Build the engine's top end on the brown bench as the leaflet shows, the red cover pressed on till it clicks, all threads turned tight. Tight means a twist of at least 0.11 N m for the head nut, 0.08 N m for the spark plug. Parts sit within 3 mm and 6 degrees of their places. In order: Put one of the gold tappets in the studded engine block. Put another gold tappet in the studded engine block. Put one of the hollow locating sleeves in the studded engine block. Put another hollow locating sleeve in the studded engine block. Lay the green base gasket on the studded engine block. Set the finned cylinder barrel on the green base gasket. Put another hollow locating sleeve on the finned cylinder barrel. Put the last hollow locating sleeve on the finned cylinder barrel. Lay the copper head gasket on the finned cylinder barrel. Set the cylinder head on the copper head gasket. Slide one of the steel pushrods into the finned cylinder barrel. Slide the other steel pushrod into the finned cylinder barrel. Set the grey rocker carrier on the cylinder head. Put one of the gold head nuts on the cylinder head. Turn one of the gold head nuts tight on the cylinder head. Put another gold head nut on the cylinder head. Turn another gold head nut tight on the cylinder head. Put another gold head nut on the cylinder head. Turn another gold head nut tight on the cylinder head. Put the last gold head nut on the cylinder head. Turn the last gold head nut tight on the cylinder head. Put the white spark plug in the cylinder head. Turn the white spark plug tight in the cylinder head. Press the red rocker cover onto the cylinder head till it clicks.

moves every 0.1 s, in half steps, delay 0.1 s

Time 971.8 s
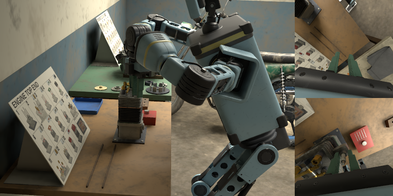C520 R488648695500600500512500599024e513583768 L495622590500600499549500413025e538591532

R500502500500386500500
R500498500500386500500e499510503
R500500500500412500500
R500500500500458500500
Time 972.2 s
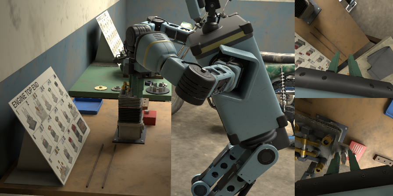C520 R488648695500600500438500578024e512585768 L495622590500600499549500413025e538592532

hold
hold
hold
R500500500500500500476
hold
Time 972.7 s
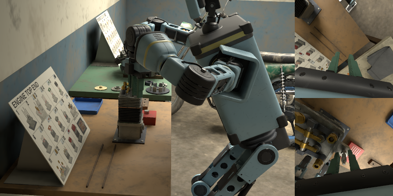C520 R488648695500600500434500575020e512585768 L495622590500600499549500413025e538591532

hold
hold
R500500500500526500500
R500500500500574500500e501488497
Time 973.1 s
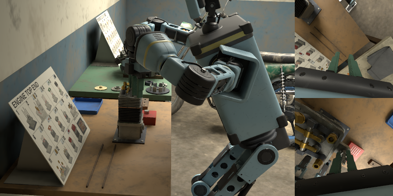C520 R488648695500600500440500580015e512585768 L495622590500600499549500413025e538592532

R500500500500604500500
R500500500500612500500
R500500500500614500500e499488498
R500500500500614500500
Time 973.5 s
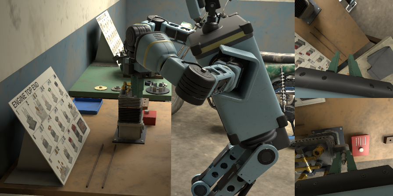C520 R488648695500600500519500598015e513583767 L495622590500600499549500413025e538591532

R500500500500614500500e503484497
R501500502500614500500
R501500502500614500500e504484499
R501500502500614500500
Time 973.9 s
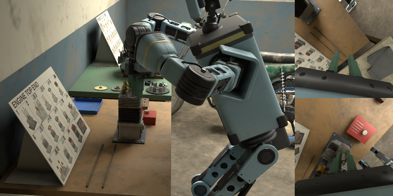C520 R488648694500600499587500549015e513580767 L495622590500600499549500413025e538591531

R501500502500614500500e503484497
R501500504500614500500
R501500504502614499500e505478496
R503500503502614499500
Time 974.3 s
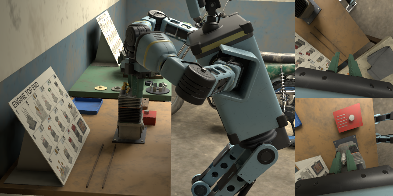C520 R487648694500600499594500465015e514576766 L495622590500600499549499413025e538591531

R503500503500614500500e504482494
R503500503499614498500
R503500503501614497500e505476492
R505500502502614499500
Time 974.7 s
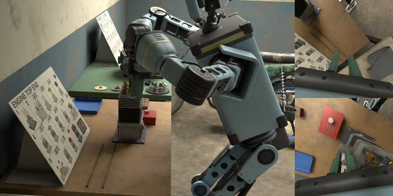C520 R487648695500600499533500406015e515572764 L495622590500600499549500413025e538591532

R505500502500614500500
R504500500499614498500e505478492
R504500500499614498500
R504500500499614498500e508472486
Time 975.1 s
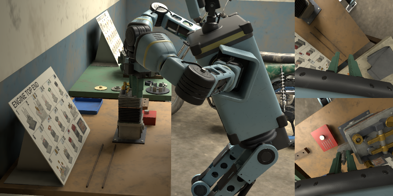C520 R487648695499600500449499414015e516567762 L495622590500600499549500413025e538591532

R504498500499614498500
R504498500500614500500
R504498499500588500500
R504498499499540498500
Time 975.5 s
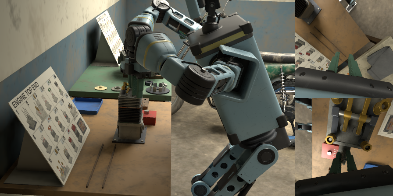C520 R487648695499600500403499477015e517562760 L495622590500600499549499413025e538591532

R502498499500510500500
hold
hold
R502498499499498498510
R502498499499498498509
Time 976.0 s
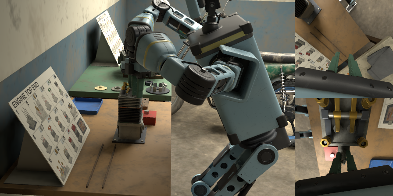C520 R487648695499600500402499481015e517562760 L495622590500600499549500413025e538591532

hold
hold
R500502500500474500500e500500500
R500502500500428500500
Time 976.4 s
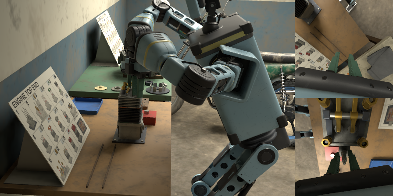C520 R488648695500600500402500478024e517562760 L495622590500600499549500413025e538591532

R500500500500396500500
R500500500500388500500e494522513
R500500500500386500500
R500500500500386500500
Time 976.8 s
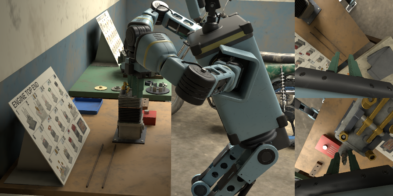C520 R488648695500600500445500416024e516567762 L495622590500600499549499413025e538591532

R500500500500386500500e496520512
R500500500500386500500
R500500500500386500500e496518506
R500502500500388500500
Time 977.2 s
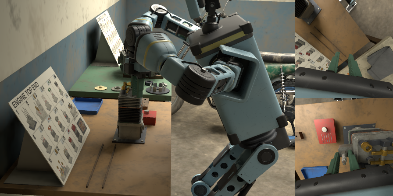C520 R488648695500600500529500404024e515572765 L495622590500600499549500413025e538592532

R500500500500386500500
R500500500500386500500e496518506
R498500501500386500500
R499500498500386500500e496514500
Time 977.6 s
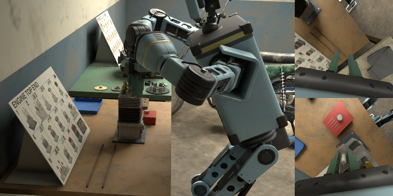C520 R488648695500600500592500461024e514577766 L495622590500600499549500413025e538591532

R500502500500386500500
R500500500500386500500e497514503
R500498500500386500500
R500500500500386500500e498510501
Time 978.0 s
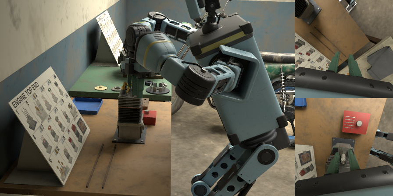C520 R488648695500600500589500545024e513580767 L495622590500600499549500413025e538591532

R500502500500388500500
R500498500501386502500e497514503
R500498500501386502500
R500502500500386500500e498508501
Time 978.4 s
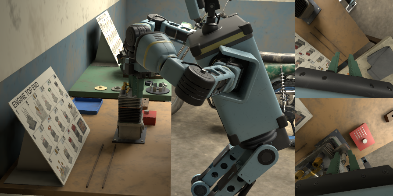C520 R488648695499600500522500597024e513583767 L495622590500600499549500413025e538591532

R500502500499386498500
R500498500500386500500e498512501
R500500500500412500500
R500500500500460500500
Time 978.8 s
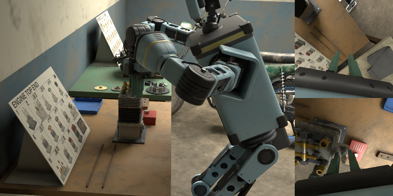C520 R488648695500600500442500581024e512586768 L495622590500600499549500413025e538591532

R500500500500490500500
hold
hold
R500500500500502500476
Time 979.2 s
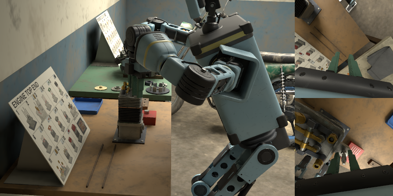C520 R488648695500600500434500575024e512586768 L495622590500600499549500413025e538591532

hold
hold
hold
R500500500500526500500
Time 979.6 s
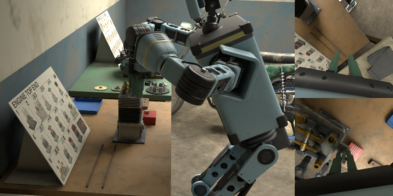C520 R488648695500600500434500575015e512586768 L495622590500600499549500413025e538591532

R500500500500572500500e501488497
R500500500500604500500
R500500500500612500500e501486497
R500500500500614500500
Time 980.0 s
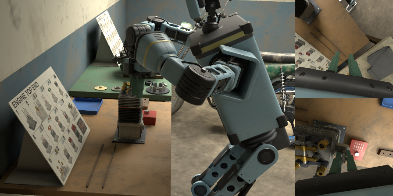C520 R488648695500600500486500599015e513583768 L495622590500600499549500413025e538591532

R500500500500614500500e503484497
R500500500500614500500
R501500502500614500500
R501500502500614500500e503484497
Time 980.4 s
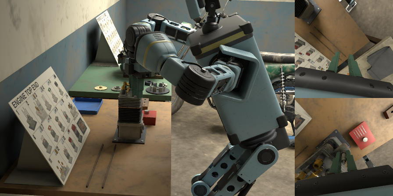C520 R488648695500600500567500574015e513581767 L495622590500600499549500413025e538592532

R501500502500614500500
R501500502500614500500
R501500502500614500500e504480494
R501500502502614499500
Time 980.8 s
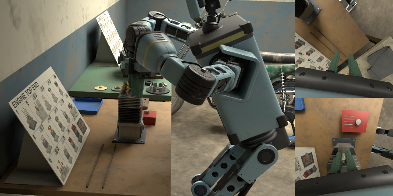C520 R487648695500600499600500496015e514577766 L495622590500600499549500413025e538592532

R503500501502614499500
R503500503500614500500e504480494
R503500503500614500500
R503500501502614499500
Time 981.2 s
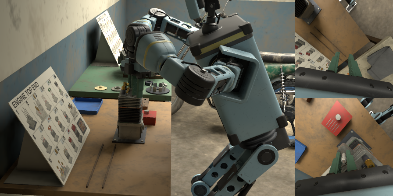C520 R487648695499600499561500421015e515573765 L494622590500600499549500413025e538591532

R503500501500614500500e505478492
R503500501500614500500
R504500500499612498500e507474489
R504500500499612498500
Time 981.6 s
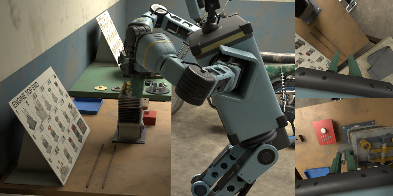C520 R487648695499600500479500402015e516568763 L495622590500600499549499413025e538592532

R504500500500614500500
R504500500500616500500e505478485
R503500501499614498500
R503500501499588498500e506478487
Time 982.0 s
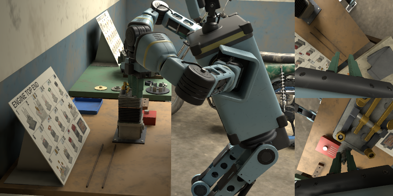C520 R487648695499600500411499453015e517564761 L495622590500600499549499413025e538591532

R502500499500542500500
hold
hold
hold
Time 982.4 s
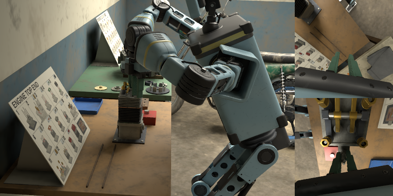C520 R487648695499600500402499481015e518562759 L495622590500600499549499413025e538591532

R502500499500498500510
R502500499500500500509
hold
hold
